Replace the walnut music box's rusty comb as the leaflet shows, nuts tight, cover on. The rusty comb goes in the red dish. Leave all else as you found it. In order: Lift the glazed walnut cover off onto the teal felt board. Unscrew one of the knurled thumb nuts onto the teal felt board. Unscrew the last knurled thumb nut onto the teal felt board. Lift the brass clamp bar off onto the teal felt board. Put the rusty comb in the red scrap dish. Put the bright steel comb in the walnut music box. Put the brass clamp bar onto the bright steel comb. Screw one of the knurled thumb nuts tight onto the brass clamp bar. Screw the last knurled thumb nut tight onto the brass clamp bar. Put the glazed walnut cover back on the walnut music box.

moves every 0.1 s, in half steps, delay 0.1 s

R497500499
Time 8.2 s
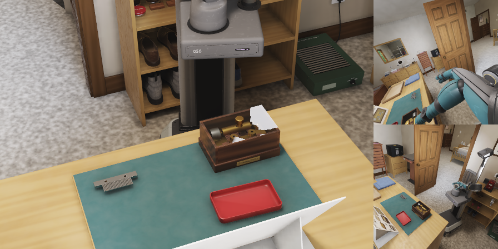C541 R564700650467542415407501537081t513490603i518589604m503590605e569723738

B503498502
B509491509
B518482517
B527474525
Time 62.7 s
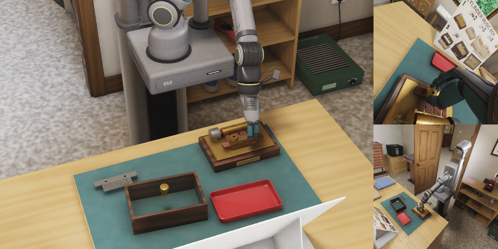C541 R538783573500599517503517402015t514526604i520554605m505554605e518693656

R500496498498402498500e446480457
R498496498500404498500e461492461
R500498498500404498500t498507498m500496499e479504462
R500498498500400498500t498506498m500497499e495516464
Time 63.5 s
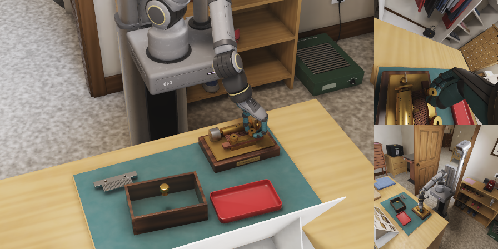C541 R538782573484599507589517457016t513526605i520554605m505554606e510692645

R498498500500362498500e561592454
R498498500500354500500e558604452
R498500502500350500500t499505499
R498500502502354502500i499495499
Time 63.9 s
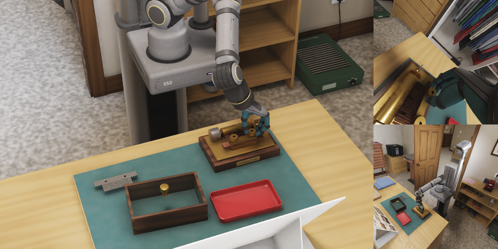C541 R538782572485599493592517534016t513526605i520555605m505554605e520708636

R496500502504374501500t499506498
R496500502504404501500t499505498
R496500501502440500500t498504499i500497499
R498500500502470500500t499503499i500498499m500499499
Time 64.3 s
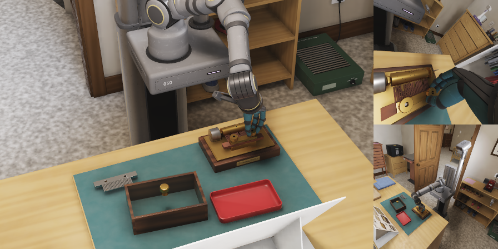C541 R538782572491599486557517581016t513525604i520554605m505554605e520714631

Rt500501500i500499500m500499500
R498498500t501500500i500501500m500501500
Rt501499500i500502500m500502500
Rt500498500i500503500m500503500
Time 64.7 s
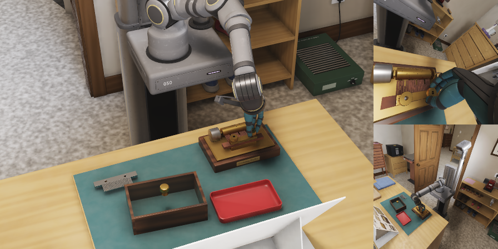C541 R538782572493599485546516587019t513524605i520556605m505555605e520716630

Rt500497500i500503500m500503500
Rt500494500i500504500m500504500
Rt500495500
Rt500497500
hold
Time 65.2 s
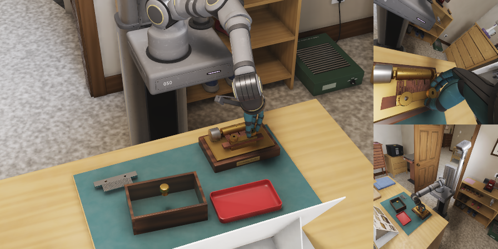C541 R538782572493599485546516587029t513519605i520560605m505560605e520716630

R498498498500508500500
R498498498500530500500
R500498498500560500500
R500496500500596500500
R500496498500624498500
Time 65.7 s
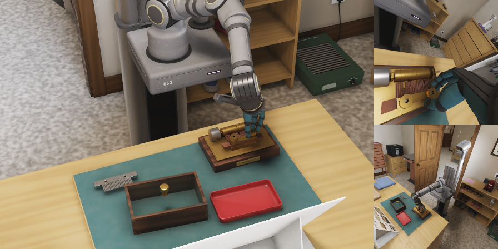C541 R538782572491599486556516581029t513519605i520560605m505560605e520715631

R500496498502642498500
R500496498502648498500
R498498498502652498500
R498498498500652498500
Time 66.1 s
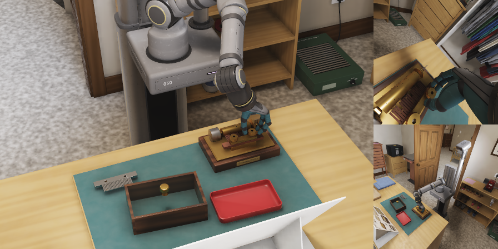C541 R538782572484599495595516526029t513519605i520560605m505560605e522708639

R496498499500654498500
R496498499500654498500
R496498497498654498500
R496498497498652498500e554542594
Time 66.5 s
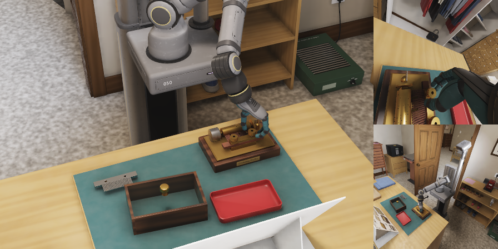C541 R538782573487599510578516439029t513519605i520560605m505560605e528704656

R498498498496652499500
R500498498496652499500
R500498498496652501500e549588550
R500500498496652501500e531568520
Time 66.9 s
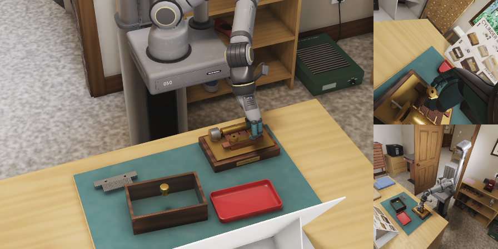C541 R538782573498599516518516403029t513519605i520560605m505560605e535711665

R498502498496654502500e515542490
R496502499496654502500e505526461
R496502497496656502500e498518436
R494500497496648502500t500506500i500496500m500495500e494520422
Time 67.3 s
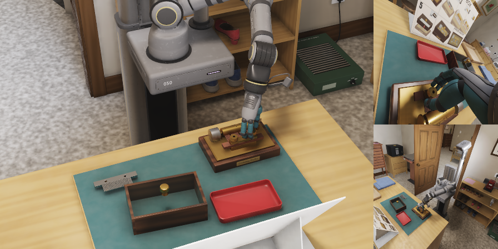C541 R538783573511599512434516426029t513519605i520560605m505560605e539721664

R494498497499626504500e488516421
R496498499499596504500t500506500i500496500m500495500
R496498501500558502500i500496500m500497500
Rt501508497i499497499m500496498
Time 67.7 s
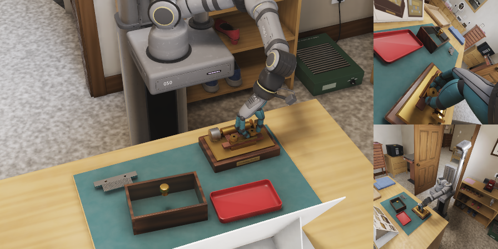C541 R538783572514599502403514481019t513524605i520556605m505556606e537723654

R498500500t502520493i498492498m500490496
R498500498500504500500t502518494m500491496
Rt502518493i499492497m500491496
hold
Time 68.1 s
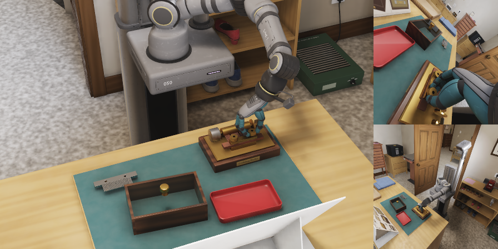C541 R538783572514599501402514489015t513526604i519554605m505554605e537723653

Rt501517494i499493498m500492497
R498498498500492500500t501520493i499492498m499491497
R498498498500470500500t502522491i499491497m499490496
R498498498500440498500t502521491i499492497m499491496e501468538
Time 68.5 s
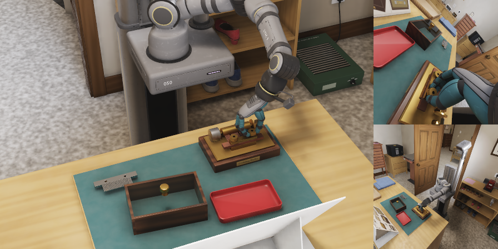C541 R538783572514599502402514487014t513526604i520554605m505553605e537724653

R498498496500404498500t501518493i499493498m500492497
R499498496500378500500t501517494i499494498m501493497
R500498498500364500500t501516494
R500498498498362500500i499495498m500494497
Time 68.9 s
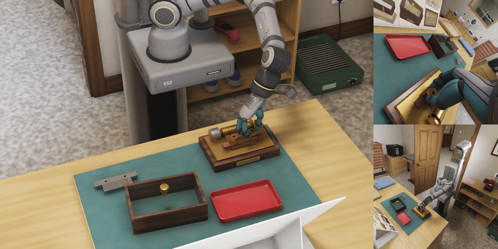C541 R538783572511599510426515435015t513526604i520553604m505554605e536714662

R500498498498364500500t501515495i499495499
R500498498498370500500m500494498
R498498498498378500500t501518493i499493498m500492497
R500498498498386500500
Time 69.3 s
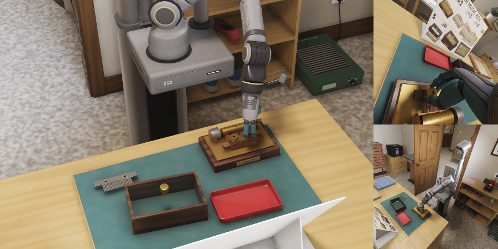C541 R538783573504599515478515404015t513526604i520554605m505554604e529702663

R500498498498394500500t501519493i499491497m500491497e400432440
R500496498498400500500e414452444
R500496498498404500500e433472450
R500496498498406498500e454486455
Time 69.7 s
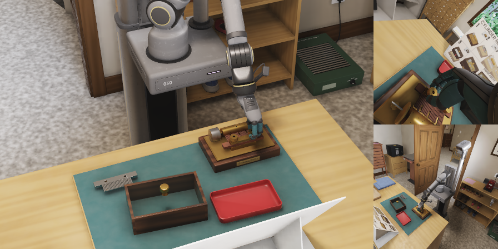C541 R538783573494599513539515409014t513527604i521554604m505553605e511689652

R500498498500408498500e473500461
R500498498500406498500t501517494i498493498m500492497e493512463
R500498498500400498500t501516495e514526464
R500498498500394498500t501515495e532540464
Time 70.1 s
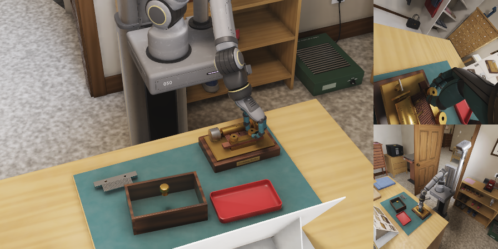C541 R538783572489599509574514434014t513527604i520554604m505554605e508689648

R500500498500386498500e543556460
R500498500502378498500t501514495i499493498m499492497e551570455
R500498500502370498500e556586452
R500496500502364498500t501513496e558602450
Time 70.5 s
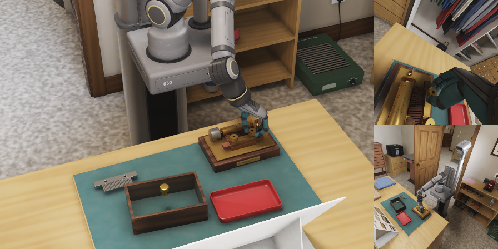C541 R538782572486599501598514488014t513527604i520554605m505554605e514696642

R500496500500358500500e544602448
R498496502500360500500
R499498504502378500500
R497498504502408500500i499494499m500493498
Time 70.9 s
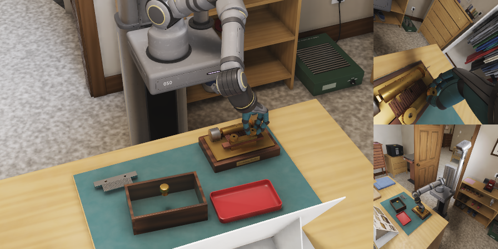C541 R538782572489599491580514558014t513527604i520554605m505553605e521710635

R496494502502444500500
R498488500t500513496
R498484500t500510497i499495498m500494497
R498484500t500508498i499496499m501495498
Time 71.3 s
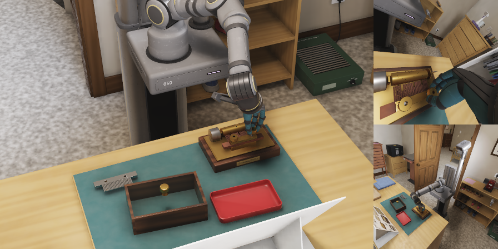C541 R538781572492599489558514580014t512527604i520554605m505554606e520715631

R498488500t501506498i499497499m501496498
Rt501507498
hold
Rt501509498i500496499m499495498
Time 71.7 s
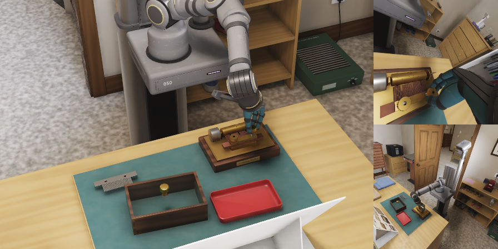C541 R538779572492599488558514581016t512526604i520554605m506554605e520715631

Rt501511497i499495499m499494498
hold
R499492494500502500500i499494498m500493497
R498474482500510500500t501509497i499495498
R498460466502526500500t501508498m500494498
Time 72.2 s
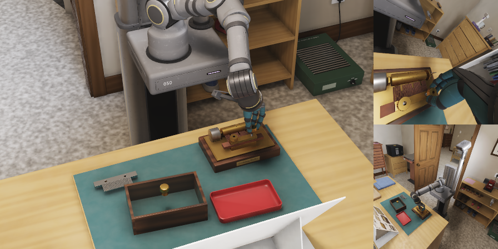C541 R538779572492599489558514580015t512526604i520554605m505554605e520715630

R499456444502550498500t501509498
R499466426502570498500t501512497i499495499m500494498
R499488415501582496500t501513496
R497514416501588496500t501512497
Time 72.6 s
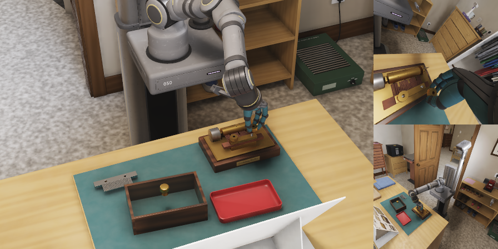C541 R538773565490599491573513567015t512526604i520554605m505553605e516716626

R497544426499590494500t501509497i500496499m500495498e496526484
R498564440499590494500t501507498e514522502
R498578454497590494500t500505499i500497499m500496499e530516516
R498586466498590496500m500497499
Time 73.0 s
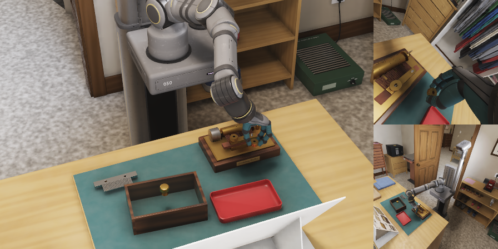C541 R538779553490599497597511520015t513526604i520554605m505554605e515720623

R497592478498586496500i499498499
R496590486496574497500t501505499
R495578495498552498500t501504499i499499500
R496564499498530500500
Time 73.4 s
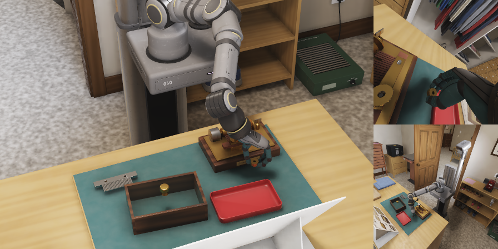C541 R538791549491600500598509481016t512525605i520554605m505554606e519722626

R496546501t500505499
R498532500498506500500t500503499m500498499
Rt500501500i500499500m500499500
Rt500499500i500501500m500501500
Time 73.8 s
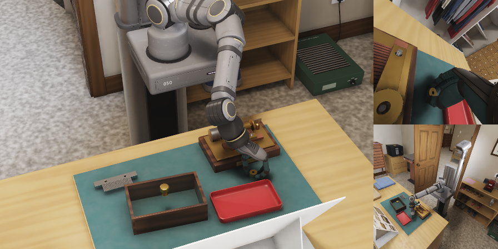C541 R538800549491600501594508468016t513525605i520554605m505554606e521724627

Rt500498500i500502500m500502500
Rt500498500i500503500m500503500
Rt500497500i500504500m500503500
Rt500495500i500507500m500506500
Ri500509500m500506500
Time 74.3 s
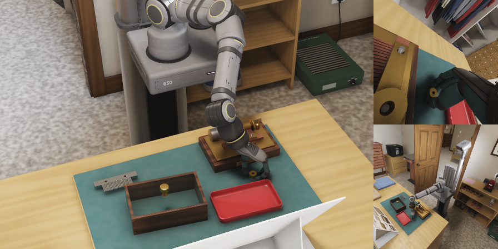C541 R538801549491600500594508468023t512521605i520557605m505557605e521725627

Ri501509501m500506500
Ri501507501
Ri501506501m501503500
Rm500499500
Rm500498500
Rm500497500
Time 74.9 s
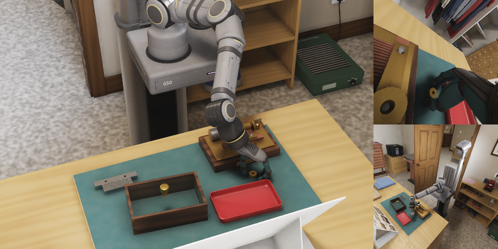C541 R537801549492600500594508468031t512518605i520562605m505562605e521724627

hold
Ri500505501
hold
R500494500
R500472498
R500444500500506502500
R497408504502518502500i500497500
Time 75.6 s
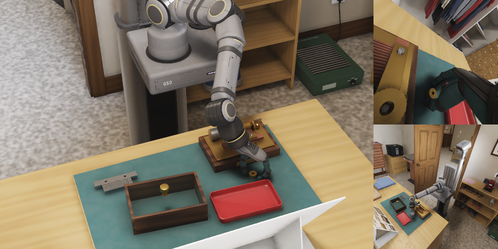C541 R538800549492600500594508468032t512518605i520566606m505560605e521724627

R490386513504532503500i500494499
R481370529504544503500
R468374548507550505500
R453392571506552503500
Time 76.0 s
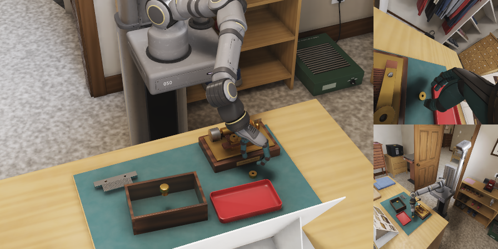C541 R537784550490599503589510456030t512518605i520561605m505560605e523715633

R444424584506550503500
R444464584506540503500
R454494568504528501500
R469506544
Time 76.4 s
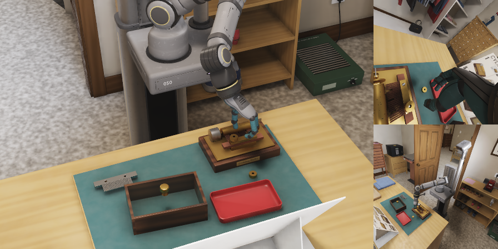C541 R529770562490599508574513434030t512518605i520561605m505560605e525704648

hold
R491502509502502502500
R496502502
hold
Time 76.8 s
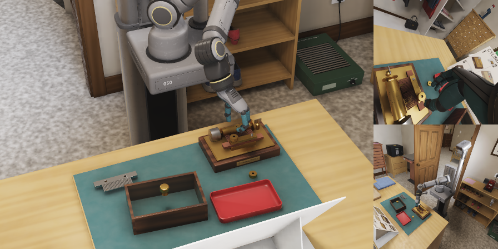C541 R526771568490599510570514430030t512518605i520561605m505560605e525701653

hold
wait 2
R500496500
R503488506502502500500
R508472513502506502500e493484521
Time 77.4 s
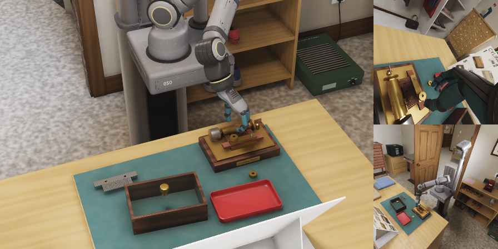C541 R526771568490599510570514430030t512518605i520561605m505560605e525701653

R513454525504510503500e486472534
R516434532504514503500e476458547
R516418542505518505500e465448557
R510406547505524505500e450440565
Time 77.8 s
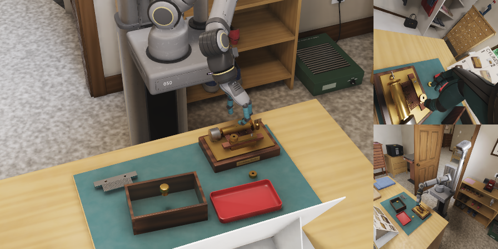C541 R528764572489599513566517427030t512518605i520561605m505560605e522696660

R500398550507530505500e434434567
R488398550504536503500e417432563
R473402544504542503500e400432553
R462416533504548501500e386438539
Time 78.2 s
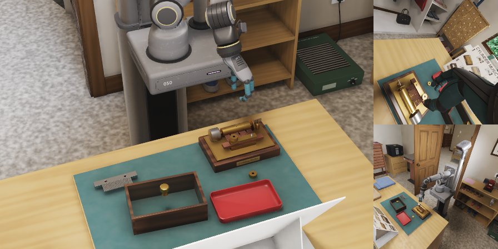C541 R529750579489598516555520419029t512518605i520561605m505560605e515688668

R452434516502550500500e375446518
R445460499502552498500e372456494
R445486481500552498500e373466468
R453516466500550498500e382480445
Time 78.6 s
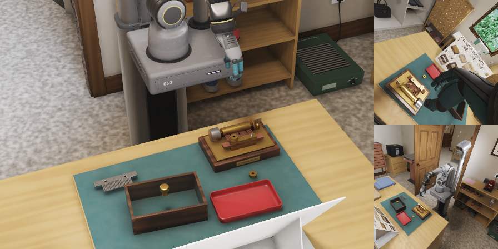C541 R522739583493598520532521408030t512518605i520561605m505560605e496679673

R466544454498546500500e396494425
R481568446496542501500e416506408
R497584444494536503500e437518401
R513596448494528503500e459526398
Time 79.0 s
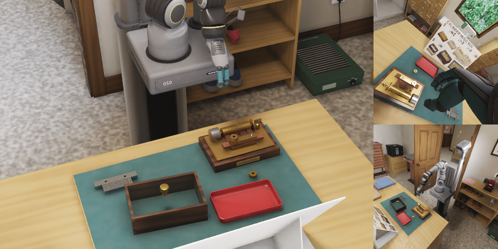C541 R516743578500598521508521402030t512518605i520561605m505560605e479677663

R527602456492522501500e477532402
R536602465492516501500
R539596475492510501500
R536582483492506501500
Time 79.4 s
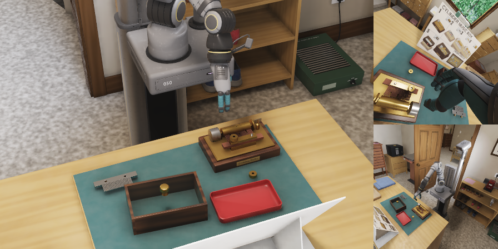C541 R519758570501598518494518402029t512518605i520561605m505560605e473681647

R531566490e510524452
R523546493
R514526496
hold
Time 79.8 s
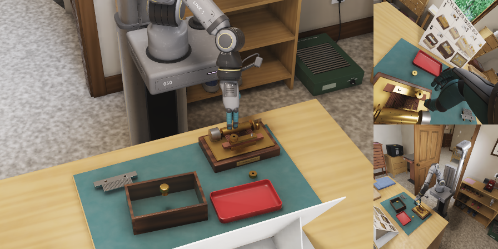C541 R525769568501599515491515401029t512518605i520561605m505560605e475685639

hold
hold
hold
R498504500500532500500
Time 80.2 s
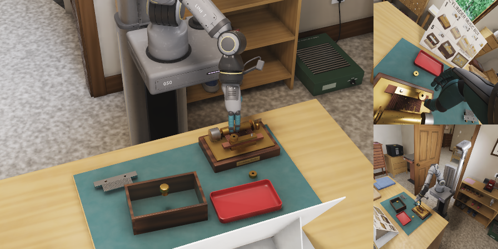C541 R525771568501599514491514401029t512518605i520561605m505560605e475686638

R498508500498564500500
R498510500498592500500
R500508498498602500500
R498508500498606500500e543534460
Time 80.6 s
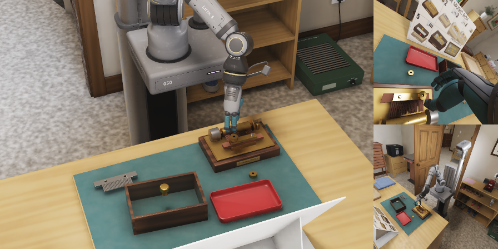C541 R525772568506599513460514409029t512518605i520561605m505560605e479687636

R498506500498608502500
R498506500498608502500
R498508502500608502500
R498508502500608502500
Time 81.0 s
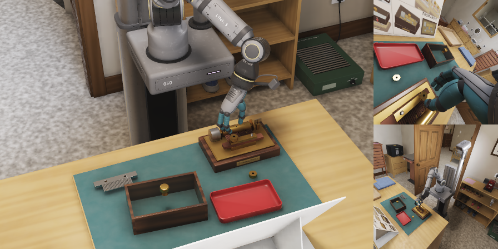C541 R525773568512599506413514452029t512518605i520561605m505560605e487694629

R500508502500608502500
R500508502500608502500e535556459
R500508502500608502500e529558462
R498508502500608502500e523558463
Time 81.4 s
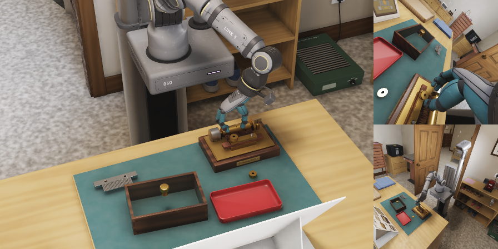C541 R526774568513599500401513501029t512518605i520561605m505560605e492700624

R500508502500608502500e524556471
R500508500500606502500e527550478
R500510502500600500500e537536489
R500506500500572500500e532524498
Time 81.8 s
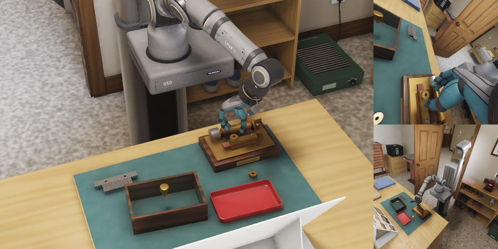C541 R525776568510599493418512555029t512518605i520561605m505560605e496708619

R500502500500542500500
hold
hold
hold
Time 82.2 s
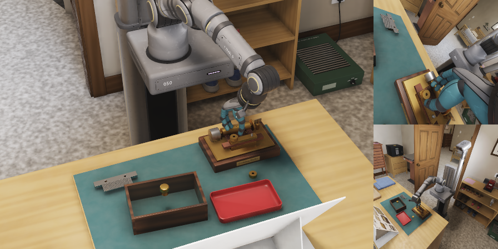C541 R526777568508599491434512574029t512518605i520561605m505560605e500711619

hold
R500510498
R498520498
R498530498e510508499
R498532498e510508501
